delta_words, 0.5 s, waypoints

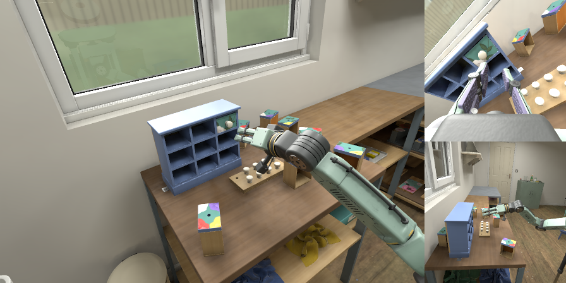R 71 349 640, -44 27 85, 77 60 21, 30. Base. Camera 528, -5 48 87, 100 10 0

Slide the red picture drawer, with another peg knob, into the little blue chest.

R right 24 down 50 near 3 tipnear 33 cw 7 tipright 11 B500500500
